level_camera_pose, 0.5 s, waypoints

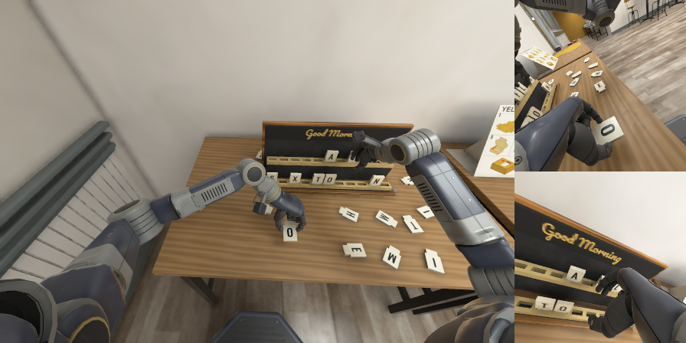R 342 448 464, -13 98 15, 33 -10 94, 42, tips 15 19 124, 24 75 125, 6 76 125, -10 40 66, -21 39 60. L 104 550 274, 5 97 -23, -100 6 5, 24, tips 15 -19 124, 15 -72 125, 7 -45 63, -10 -43 57, -22 -41 51. Base. Camera 1417, 0 72 69, 100 0 0
R586612366487598515533490594042t500500500i500500500m500500500r500500500l500500500 L526638319505597477400506505024t500500500i500500500m500500500r500500500l500500500 B500500500

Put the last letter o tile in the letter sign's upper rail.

R552614354457590502556525579042l500500499 L520629330532594490423520440009t501486497i501514497r500499499
